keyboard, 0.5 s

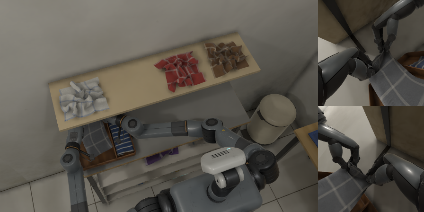R -262 1360 691, -58 74 35, -63 -67 38, 0, tips 16 38 125, 24 51 125, 6 51 126, -13 48 121. L -333 1390 649, -1 74 67, 2 67 -74, 0, tips 17 -43 122, 24 -57 125, 6 -55 124, -13 -50 121. Base. Camera 1501, 2 88 48, 100 -3 0

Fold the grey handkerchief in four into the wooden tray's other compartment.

R> a14 r8 w14 i1 j1 L> a16 r11 w20 i2 e1
